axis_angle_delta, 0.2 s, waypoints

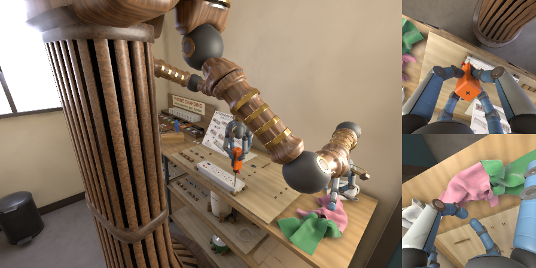R 501 -649 129, -1 0 -100, -15 99 0, 13, tips 0 -16 163, 146 0 158, 0 16 163, -146 0 158. L 343 -258 242, -1 -1 -100, -85 53 0, 35, tips 0 25 179, 28 0 178, 0 -29 179, -27 0 177. Camera -393 -626 677, 72 58 -37, 63 -78 0

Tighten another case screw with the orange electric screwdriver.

right position: -0.1 0.0 0.0; rotation: -0.45 -0.85 0.27 0.8; thumb: 0.0 0.0 0.0; index: 0.0 0.0 0.0; middle: 0.0 0.0 0.0; ring: -0.1 0.0 0.0
left position: -0.1 0.0 -0.4; gripper: 1.9; thumb: 0.2 -2.8 -1.7; index: -4.1 -0.2 -2.9; middle: -0.2 4.1 -2.6; ring: 3.8 0.2 -2.6
